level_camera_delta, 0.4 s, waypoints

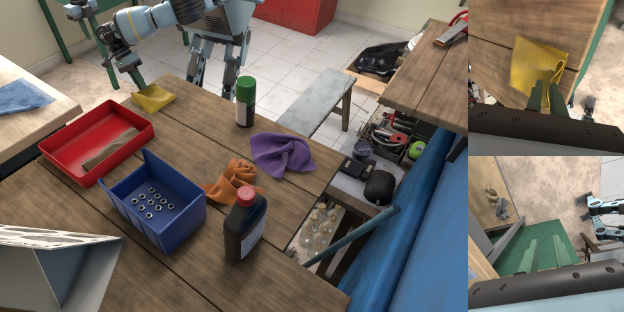R -567 606 1174, 4 100 -4, 60 1 80, 26. L -355 716 980, 41 85 -32, -67 52 53, 14. Base. Camera 750, -1 75 66, 100 1 0

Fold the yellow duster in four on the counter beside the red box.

R500500500 L495482505502500502504 B500500500
